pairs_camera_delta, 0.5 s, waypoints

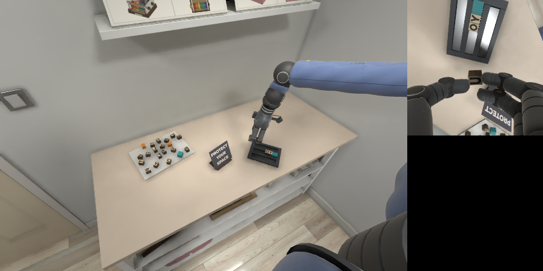R 257 5 952, -14 66 74, -23 71 -67, 15, tips 0 -21 158, 15 19 160, -15 14 159. Camera 813, 0 -71 -70

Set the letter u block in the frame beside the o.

position x=+70 y=+45 z=+49 rotation rx=+0.2 ry=+12.1 rz=+10.7 grip=-15 thumb thumb_x=+0 thumb_y=+3 thumb_z=-2 index index_x=+0 index_y=-4 index_z=-2 middle middle_x=+0 middle_y=+0 middle_z=+0
